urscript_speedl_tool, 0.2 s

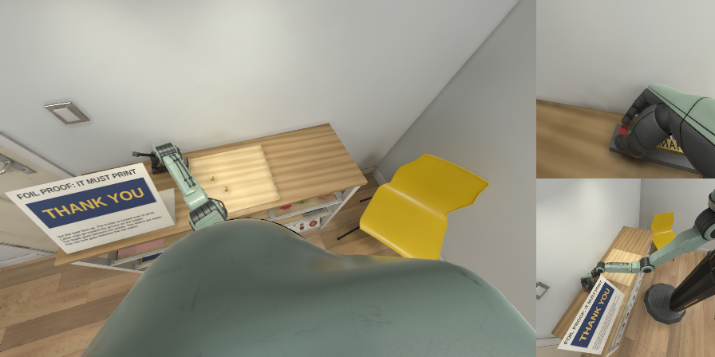R -568 737 545, -57 81 -14, -21 2 98, 13, tips 20 33 149, 21 78 150, 8 54 84, -13 49 78. Base. Camera 791, 0 85 52, 100 0 0

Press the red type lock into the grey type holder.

speedl(in_tool([0.015, 0.000, -0.017, 0.16, -0.39, -0.34]), a=5)
rq_move(228)
set_thumb([0.000, 0.000, 0.000])
set_index([0.000, 0.000, 0.000])
set_middle([0.000, -0.003, 0.005])
set_ring([0.000, 0.000, 0.000])
set_base([0.000, 0.000, 0.00])
